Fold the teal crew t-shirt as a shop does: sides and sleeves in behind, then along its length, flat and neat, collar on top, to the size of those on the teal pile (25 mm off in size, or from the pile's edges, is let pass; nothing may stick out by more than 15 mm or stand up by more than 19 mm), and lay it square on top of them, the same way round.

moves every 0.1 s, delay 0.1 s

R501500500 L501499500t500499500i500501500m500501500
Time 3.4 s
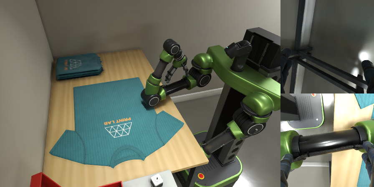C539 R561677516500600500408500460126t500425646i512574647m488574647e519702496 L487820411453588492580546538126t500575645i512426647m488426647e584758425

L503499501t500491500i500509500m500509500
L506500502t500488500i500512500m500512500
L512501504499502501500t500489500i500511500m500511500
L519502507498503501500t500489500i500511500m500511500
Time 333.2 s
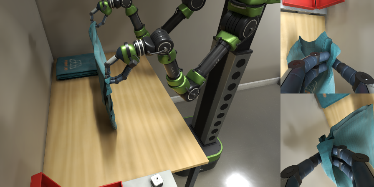C539 R429606550440575474579561493002t500489645i512508647m488509646e522649575 L473605411439575474424436493000t500512646i512496646m488495646e562648451

R473473498497500506500 L472473498498500505500
R473474498498501505500 L472474498498500505500
R472475499498501504500 L472474498498500504500
R472475498 L472475498498500503500
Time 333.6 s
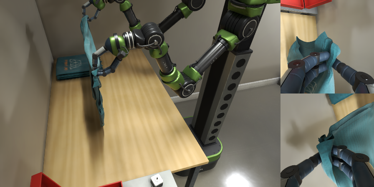C539 R419596549435571472575565492002t500489645i512508647m488509646e515642574 L463596410435571472427432495000t500512646i512496646m488495646e554641450

R471476498499500503500 L472476497499500503500
R471476497499500503500 L471477497499500503500
R470477498499500503500 L470477496499500503500
R469478497499500503500 L469478496499500503500
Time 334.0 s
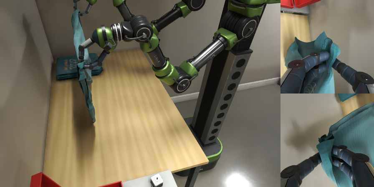C539 R408588548433569471574567491002t500489645i512508647m488509646e508633573 L452588408433569471429430496000t500512646i512496646m488495646e548633449

R468479497499500503500 L469478496499500503500
R467479496498500503500 L468479496499500503500
R468480496 L467480496498500503500
R469481496499500503500 L469482496
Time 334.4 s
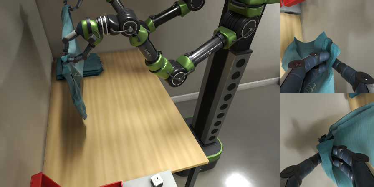C539 R394580546432567470572569490002t500489645i512508647m488509646e500621573 L438580406431567471431428497000t500512646i512496646m488495646e540621448

R471484496 L471483496499500502500
R476486497499500503500 L476486496499500502500
R481489498 L481488497499500502500
R487492499 L487492498
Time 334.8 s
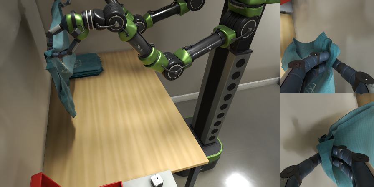C539 R384575544430565469570570489002t500489645i512508647m488509646e497612572 L428575405430565470432426498000t500512646i512496646m488495646e536612448

R492494499 L492494499
hold
L500498500500500501500
hold
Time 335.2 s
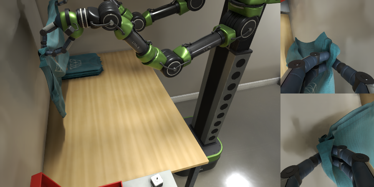C539 R382574544430564469570571489002t500489645i512508647m488509646e496610572 L426574404430565470433426498000t500512646i512496646m488495646e535610448

hold
hold
hold
hold
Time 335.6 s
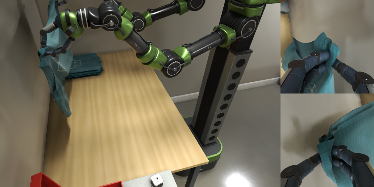C539 R382574544430564469570571489002t500489645i512508647m488509646e496610572 L426574404430564470433426498000t500512646i512496646m488495646e535610448

R502498501 L503499500
hold
hold
hold
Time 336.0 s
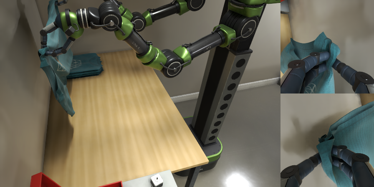C539 R382574544430564469570571489002t500489645i512508647m488509646e496610572 L426574404430564470433426498000t500512646i512496646m488495646e535610448

hold
hold
hold
hold
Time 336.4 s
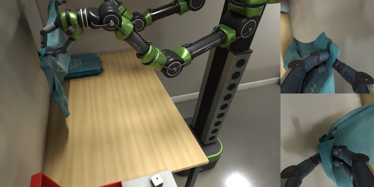C539 R382574544430564469570571489002t500489645i512508647m488509646e496610572 L426574404430564470433426498000t500512646i512496646m488495646e535610448

hold
hold
hold
hold
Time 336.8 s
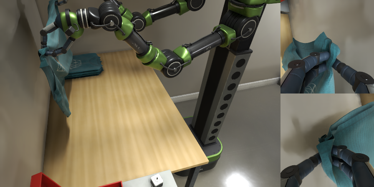C539 R382574544430564469570571489002t500489645i512508647m488509646e496609572 L426574404430564470433426498000t500512646i512496646m488495646e535610448

hold
hold
hold
hold
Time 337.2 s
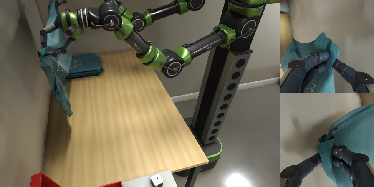C539 R382574544430564469570571489002t500489645i512508647m488509646e496610572 L426574404430564470433426498000t500512646i512496646m488495646e535610448

hold
hold
hold
hold
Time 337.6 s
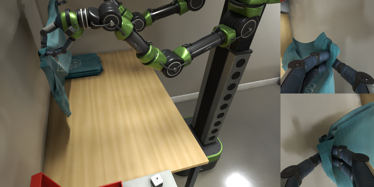C539 R382574544430564469570571489002t500489645i512508647m488509646e496610572 L426574404430564470433426498000t500512646i512496646m488495646e535610448

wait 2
R500501500 L500500500
R498504499 L498503499
R494509498 L493508498
R490513497 L490513497
R487518496 L487519496
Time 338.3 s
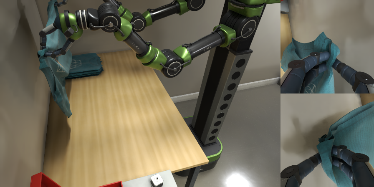C539 R380576543430564469570571489002t500489645i512508647m488509646e496610572 L424576404430564470433426498000t500512646i512496646m488495646e535610448

R487523496 L487523496
R488526496 L488527496
R491528497 L491527497500499501500
R495527498 L494527498
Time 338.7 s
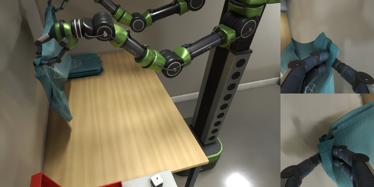C539 R375584542430565469570571489002t500489645i512508647m488509646e496610572 L419583402430565470433426498000t500512646i512496646m488495646e535611449

R499526499 L498525500
R506523502 L506524502500500500500
R513522504501501500500 L513522504500500499500
R522520508501501499500 L522520507500500498500
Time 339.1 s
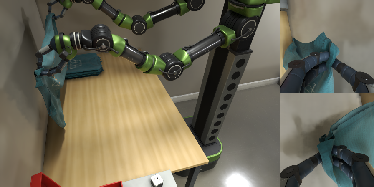C539 R375594541430564469570571489002t500489645i512508647m488509646e499618572 L418594402430564469433426497000t500512646i512496646m488495646e538618450

R529519509501500498500 L529519509501500498500
R532519510 L532519510501500498500
R531519510501500498500 L532519509501500498500
R529520509501500498500 L529520509501500498500
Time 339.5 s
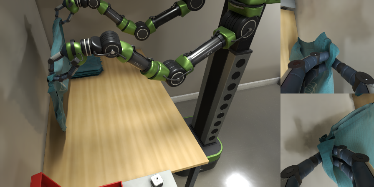C539 R384602544431566470571570490002t500489645i512508647m488509646e505629574 L428602405431566470431427496000t500512646i512496646m488495646e544629452

R526521508501500497500 L526521508501500497500
R525522508501500497500 L525522508501500497500
R524522508501500497500 L524522508501500497500
R524522508501500497500 L525522508501500497500
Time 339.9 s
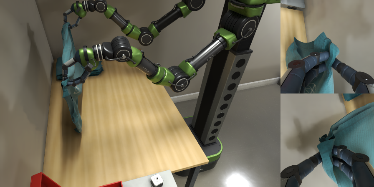C539 R392609547433568471573568491002t500489645i512508647m488509646e509636575 L436608407433568471430429496000t500512646i512496646m488495646e548636453

R525522508501500497500 L525521508501500497500
R525522508501500497500 L525521508501500497500
R526521508501500497500 L525521508502500497500
R526519508501500497500 L526520508
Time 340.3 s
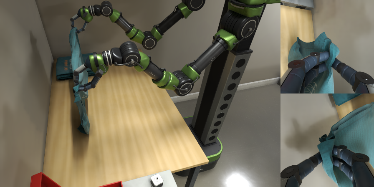C539 R400617550435571472575565491002t500489645i512508647m488509646e516644577 L444617410435571471427432495000t500512646i512496646m488495646e554644456

R527518509501500497500 L527519508502500497500
R528517509502500497500 L528517509501500497500
R528517509502500497500 L529517509501500496500
R528518509502500497500 L529517509501500497500
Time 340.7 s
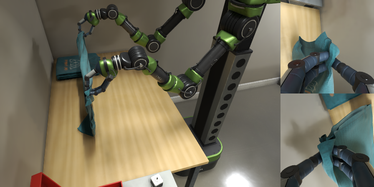C539 R410624552438573473577563492002t500489645i512509647m488509646e523650579 L453624413438574473425434494000t500512646i512496646m488495646e561651458

R528518509501500496500 L528518508502500497500
R527519508501500496500 L527518508502500496500
R526519508501500496500 L526519508502500496500
R526520508502500496500 L526519509502500496500
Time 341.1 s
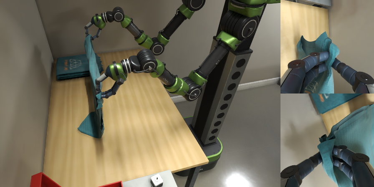C539 R420632556441577475580559494002t500489645i512509647m488509646e532657581 L464631416441577474422438492000t500512646i512496646m488495646e570658461

R526520508502500496500 L525520509502500496500
R524519508 L524519508501500496500
R522518507501500497500 L522519507501500497500
R518516506501500497500 L519516506501500497500
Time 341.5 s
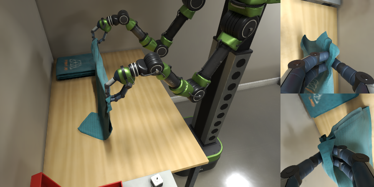C539 R428638558444579476582556495002t500489644i512509647m488509646e537661582 L472638419445580476420441491000t500512645i512496646m488495646e575661464

R515513504501500497500 L515513505
R511509503 L511509503501500498500
R507505502 L507505502
L504502501
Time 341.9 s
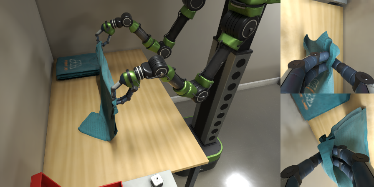C539 R434643560447581477584554495002t500489644i512509647m488509646e543664583 L478643421447581477418444491000t500512645i512496646m488495646e580664466

hold
hold
hold
hold
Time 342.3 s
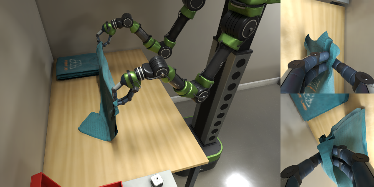C539 R434644560447582477584554495002t500489644i512509647m488509646e543664583 L478644421447582477418444491000t500512645i512496646m488495646e580664466

hold
hold
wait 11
R501497500
R501495500
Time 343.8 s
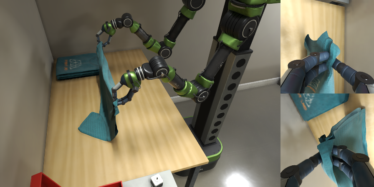C539 R434644560447582477584554495002t500489644i512509647m488509646e543664583 L478644421447582477418444491000t500512645i512496646m488495646e580664466

R500491499501500501500 L501498500501500500500
R498487498 L501497500
R496482497501500502500 L501497499502500501500
R495478497501500502500 L501497499502500501500
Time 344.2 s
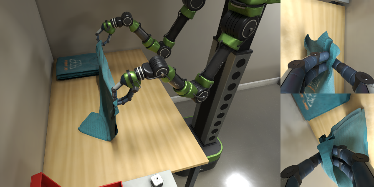C539 R433641559446581478584554496002t500489644i512509647m488509646e542663583 L478643421447582478418444490000t500512645i512496646m488495646e580664466

R494474496502500503500 L501496499502500501500
R494471496502500503500 L500495500502500501500
R494470495502500503500 L500495500503500501500
R493470495502500503500 L500495500503500501500
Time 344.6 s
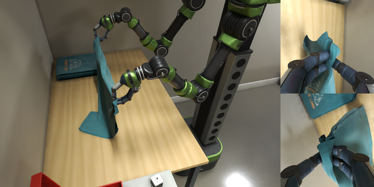C539 R431631558443580480582557497002t500489644i512509647m488509646e534659581 L478642421446582480418444488000t500512645i512496646m488495646e579663465

R493470495502499503500 L500495500503500501500
R494470495502499504500 L500495500503500502500
R494471495 L500496499
R495473496501500503500 L501496499502500501500
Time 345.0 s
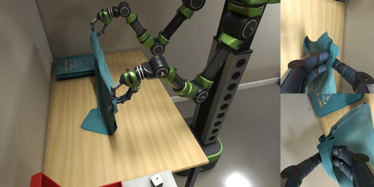C539 R428622556441578481580560499002t500489644i512509647m488509646e529656579 L477641421445582483419443486000t500512645i512496646m488495646e579663464

R496477497501500503500
R497481498 L501497500502500501500
R498487498
R499491499500500501500
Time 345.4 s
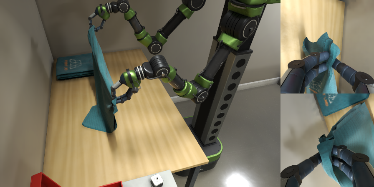C539 R426614554439577482578562500002t500489645i512509647m488509646e524651577 L477640420444582485420442485000t500512645i512496646m488495646e578663463

hold
hold
hold
hold
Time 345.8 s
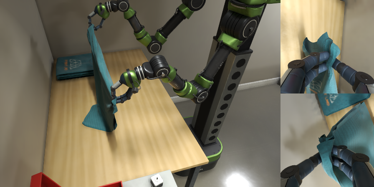C539 R426613554438577482578563500002t500489645i512509647m488509646e523651576 L477640420444582485420442485000t500512645i512496646m488495646e578663463

hold
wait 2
R498499498 L501498499
R481499484 L501498493
R461499468500500501500 L501499485
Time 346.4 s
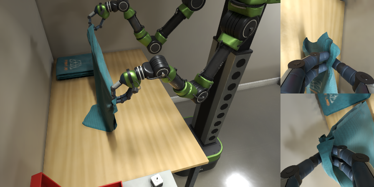C539 R425613554438577482578563500002t500489645i512509647m488509646e523651576 L477640420444582485420442485000t500512645i512496646m488495646e578663463

R448498455 L501500479
R447499451 L500500478
R461503459 L502499480
R481511474500500500500 L505501486499500500500
